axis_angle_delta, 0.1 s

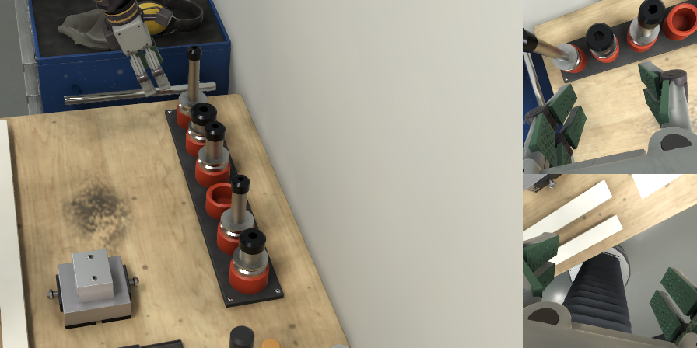R 505 50 243, 0 0 -100, 0 -100 0, 112. L 493 638 221, 25 25 -94, 70 -72 -1, 76. Camera 1283 -491 1192, -32 68 -66, 87 49 8

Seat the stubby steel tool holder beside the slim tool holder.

right position: 0.0 0.0 0.0; rotation: 0.51 -0.84 -0.16 0.1
left position: -0.2 -0.1 0.1; rotation: -0.86 0.51 -0.02 0.4
